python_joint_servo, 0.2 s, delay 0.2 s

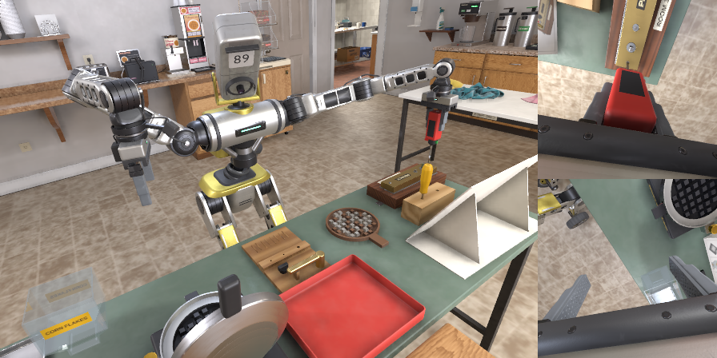R joints 7 133 4 103 -46 91 119, 329 -394 334, 0 0 -100, 96 -29 0, 110. L joints 120 77 -103 56 84 -107 -114, 369 640 238, 0 3 -100, -100 0 0, 42. Torso joints 308. Base. Camera 1025 -470 671, -77 44 -47, 53 85 -8
right.servo_j([0.118, 2.319, 0.074, 1.800, -0.801, 1.585, 2.078])
right.gripper.move(0.110)
left.servo_j([2.100, 1.351, -1.796, 0.969, 1.467, -1.863, -1.989])
left.gripper.move(0.042)
torso.move(0.308)
base.move(0.000, 0.000, 0.000)

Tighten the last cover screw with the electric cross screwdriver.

right.servo_j([0.109, 2.326, 0.083, 1.796, -0.796, 1.586, 2.080])
left.servo_j([2.076, 1.356, -1.806, 0.958, 1.487, -1.839, -1.996])
left.gripper.move(0.032)
torso.move(0.307)
